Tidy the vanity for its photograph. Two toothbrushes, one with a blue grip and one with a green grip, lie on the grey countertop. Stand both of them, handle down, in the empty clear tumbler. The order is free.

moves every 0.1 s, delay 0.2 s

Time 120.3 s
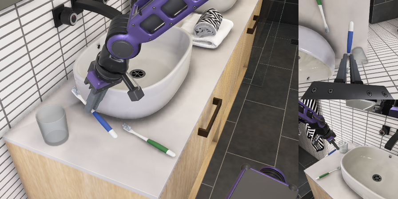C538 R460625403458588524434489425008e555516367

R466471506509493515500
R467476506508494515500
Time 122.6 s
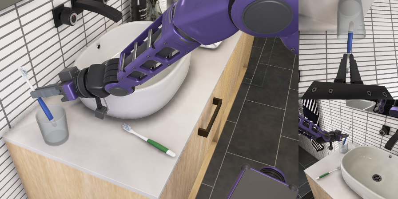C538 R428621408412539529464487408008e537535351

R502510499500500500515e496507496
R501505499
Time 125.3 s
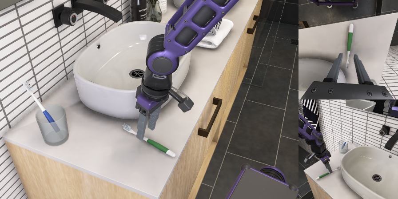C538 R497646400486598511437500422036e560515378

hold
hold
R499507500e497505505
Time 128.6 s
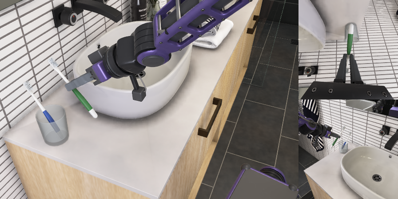C538 R450608402423556531455488411009e556513347

R469493513507497515500e473530494
R474497512506497514500e475530495
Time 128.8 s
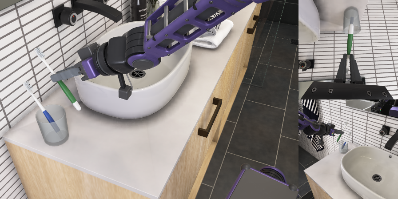C538 R442604406417545532459488410009e551518345

R480500508505498510500
R486503507503499506500
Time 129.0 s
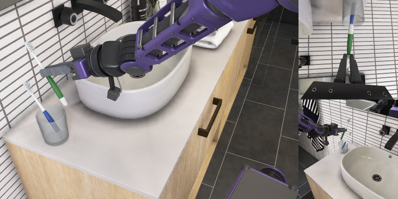C538 R435603409412534532462488408009e545524344

R492502503
hold
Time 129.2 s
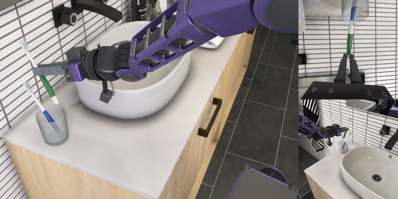C538 R431603410409527532464489407009e541530343

hold
hold
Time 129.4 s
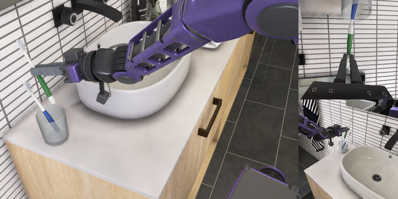C538 R430604411409526532464489407009e539532344

hold
R501508500
R501517500500500501500
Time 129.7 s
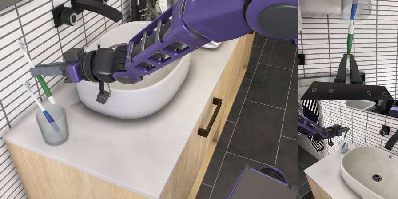C538 R430604411409526532464489407009e539532344

R501524500
R502527499500501501500
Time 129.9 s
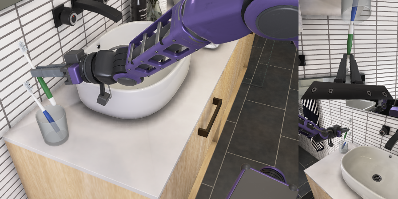C538 R430606411409526532464489407009e539533344

R503529498e489521495
R503530498e489521496
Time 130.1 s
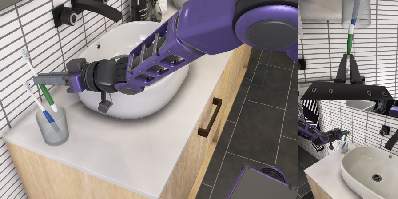C538 R431611411409525532464488407009e536536343

R502526499e491519498
R502522499
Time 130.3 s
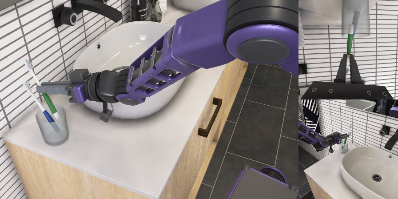C538 R431618410409525533464488408009e534541342

R502516498
R501510499500500500514
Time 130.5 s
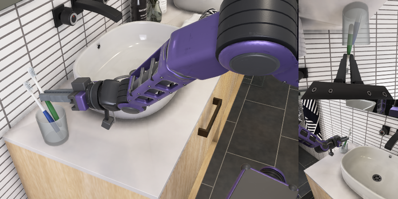C538 R432625410409525533464488408009e531547342

hold
hold
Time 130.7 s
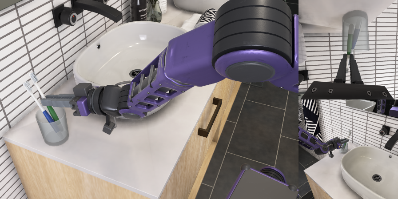C538 R432627410409525533464488408010e531548342

R500500500
hold
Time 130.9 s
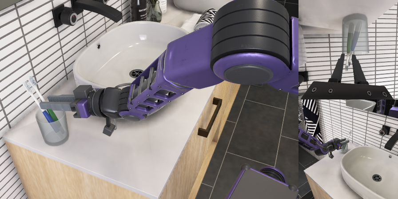C538 R432627410409525533464488408023e530548342

hold
hold
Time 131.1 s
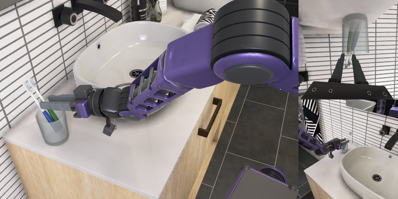C538 R432627410409525533464488408023e530548342

R509496497
R519491493
R527484490
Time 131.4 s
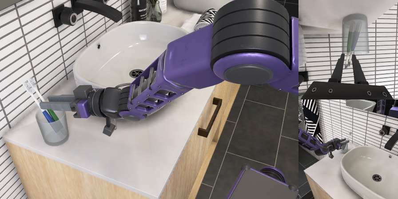C538 R432627410409525533464488408023e530549342

R531480489e516472488
R531477490e518471489
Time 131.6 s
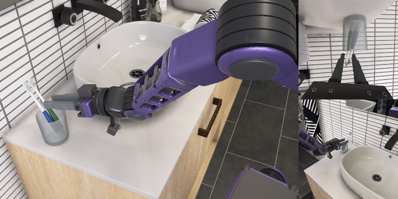C538 R438625408409525533464488407023e534542340

R527477491500500500540e519472492
R520480493500500500540e516477495
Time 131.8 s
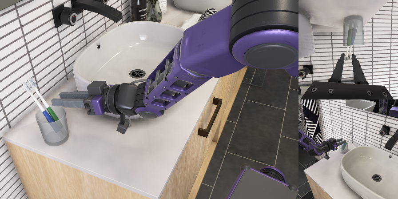C538 R445620405409525532464488407023e538536337

R513485496500500500540e512484497
R506492498500500500540
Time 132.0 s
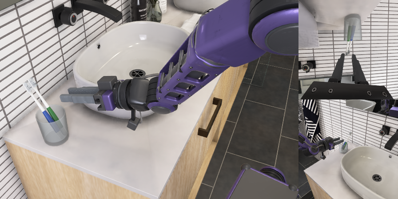C538 R449616404409525533464488407023e540533336

R502498499500500500540
R500500500500500500540
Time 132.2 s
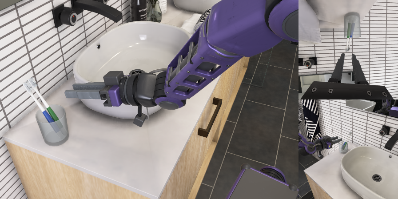C538 R452612403409525532464488407023e543529335

R500500500500500500532
hold
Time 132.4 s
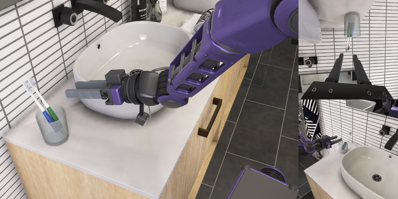C538 R453612402409525532464488407039e543528335

hold
hold
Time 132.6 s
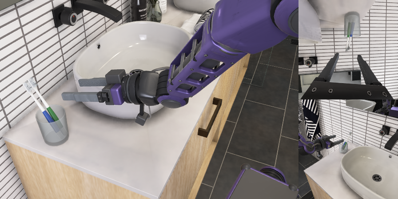C538 R453612403409525532464488407071e543528335

hold
hold
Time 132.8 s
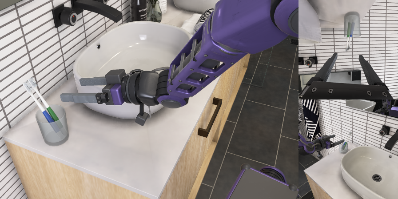C538 R453612402409525532464488407071e543528335

hold
hold
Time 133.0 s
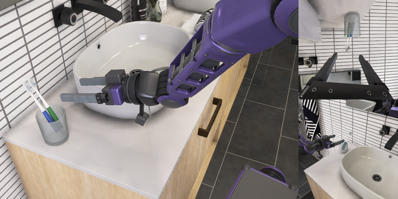C538 R453612402409525532464488407071e543528335

hold
hold
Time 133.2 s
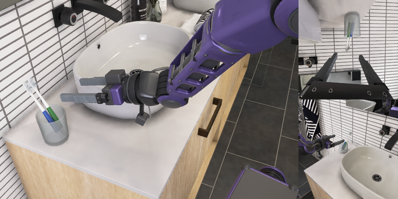C538 R453612402409525532464488407071e543528335

hold
hold
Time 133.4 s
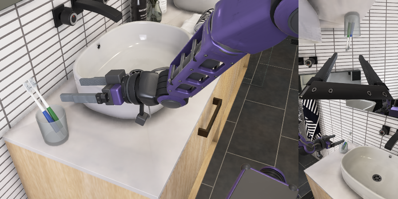C538 R453612402409525532464488407071e543528335

done
